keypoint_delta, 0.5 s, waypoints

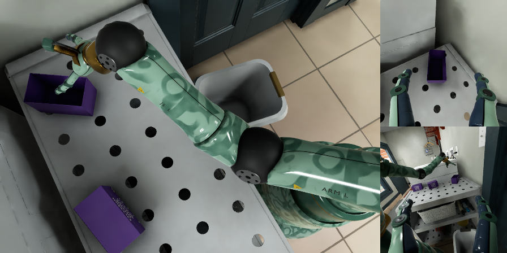R 454 401 399, -92 7 -37, -36 16 92, 83, tips 0 -50 96, 0 49 97. L -205 459 223, -72 67 19, 14 -12 98, 83, tips 0 50 96, 0 -49 97. Camera 1480, 3 97 24, 100 -3 0

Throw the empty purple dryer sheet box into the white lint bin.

R500547501500500500500500500 L499547500502500502502502502
